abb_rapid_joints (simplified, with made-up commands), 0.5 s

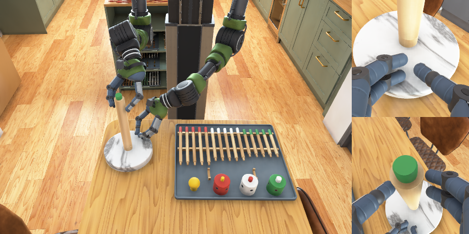R joints 2 -2 125 26 -70 95, 587 -227 1186, 68 -28 -68, -37 -93 1, 37, tips 0 -27 146, 12 26 147, -12 27 146. L joints -33 9 75 62 -55 35, 538 -187 1000, 63 -54 -56, -66 -75 -1, 8, tips 0 13 145, 12 -12 147, -12 -13 147. Torso joints 816. Base. Camera 1237 -34 1762, -72 -2 -69, -3 100 0
T_ROB_R: MoveAbsJ [1.6,-2.2,125.2,25.5,-70.3,94.9], v10, fine, tool0;
T_ROB_R: g_MoveTo 36.9;
T_ROB_R: Set_thumb [0.0,-27.4,145.6];
T_ROB_R: Set_index [11.5,26.5,146.8];
T_ROB_R: Set_middle [-11.5,26.7,146.5];
T_ROB_L: MoveAbsJ [-32.6,9.2,75.4,62.3,-55.2,34.9], v10, fine, tool0;
T_ROB_L: g_MoveTo 7.9;
T_ROB_L: Set_thumb [0.0,12.8,145.3];
T_ROB_L: Set_index [11.5,-11.8,146.8];
T_ROB_L: Set_middle [-11.5,-12.6,146.6];
Set_torso [816.4];
Set_base [0.0,0.0,0.0];

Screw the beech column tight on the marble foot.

T_ROB_R: MoveAbsJ [20.4,10.5,110.1,64.7,-109.1,55.0], v400, fine, tool0;
T_ROB_R: g_MoveTo 37.5;
T_ROB_R: Set_thumb [0.0,-27.4,145.9];
T_ROB_R: Set_index [11.5,26.6,146.8];
T_ROB_R: Set_middle [-11.5,26.9,146.4];
T_ROB_L: MoveAbsJ [-32.3,9.7,72.8,63.2,-55.2,34.0], v30, fine, tool0;
T_ROB_L: g_MoveTo 16.8;
T_ROB_L: Set_thumb [0.0,13.6,145.9];
T_ROB_L: Set_index [11.5,-12.4,147.1];
T_ROB_L: Set_middle [-11.5,-29.4,151.7];
Set_torso [815.4];
